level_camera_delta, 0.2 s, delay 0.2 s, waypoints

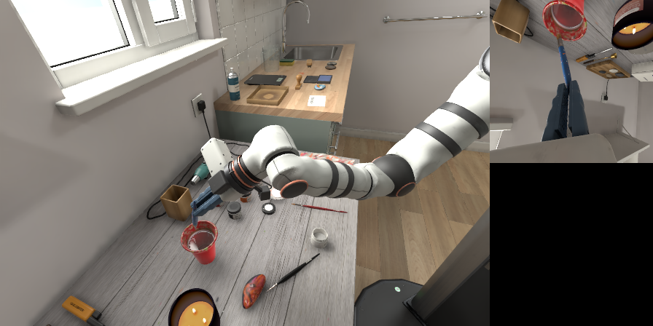R -127 355 320, -77 64 -4, 38 40 -83, 7. Camera 1345, -5 60 80, 100 9 0

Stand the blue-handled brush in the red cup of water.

R500506500500500500493
